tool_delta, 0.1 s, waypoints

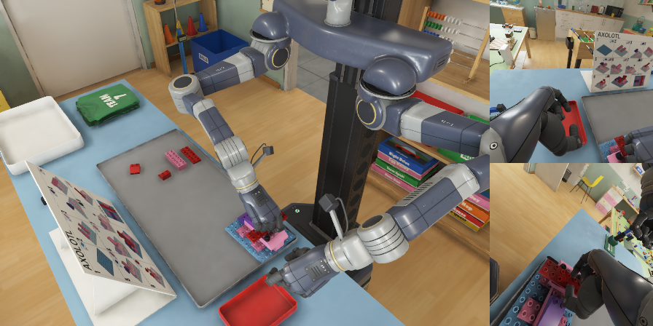R 27 803 634, -1 100 3, 66 3 -75, 8, tips 17 30 107, 18 62 108, 6 45 63, -10 43 56, -22 42 51. L 46 699 449, -40 73 56, 74 -10 66, 15, tips 17 -26 107, 17 -67 108, 6 -44 74, -10 -40 66, -22 -39 59. Base. Camera 1649, -3 67 74, 100 4 0

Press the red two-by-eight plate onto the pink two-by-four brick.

R500501504500500500492t500504498i501495497m500499500r500499501l500500500 L501500500500500500501t500501500i500500500m500500499r500500500l500500500 B500500500
